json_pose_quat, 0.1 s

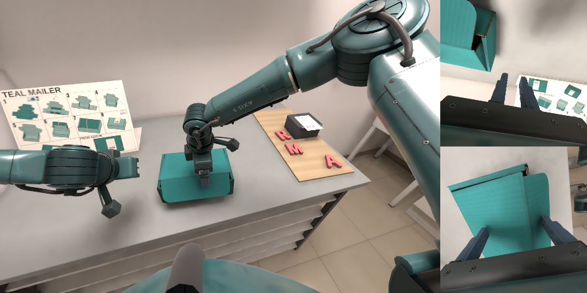R 477 -15 950, 19 0 -98, -98 -1 -19, 100. L 460 197 994, 63 2 -77, -2 100 1, 23. Base. Head -9 41. Camera 112 -12 1360, 74 -11 -66, -15 -99 0
{"right": {"position": [0.477, -0.015, 0.950], "rotation": [0.067, -0.706, 0.702, -0.070], "gripper": 0.100}, "left": {"position": [0.460, 0.197, 0.994], "rotation": [0.336, -0.008, 0.942, 0.010], "gripper": 0.023}, "base": [0.000, 0.000, 0.000], "head": [-0.151, 0.720]}

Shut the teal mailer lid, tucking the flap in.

{"right": {"position": [0.473, -0.015, 0.955], "rotation": [0.097, -0.702, 0.698, -0.100]}, "left": {"position": [0.460, 0.196, 0.993]}}
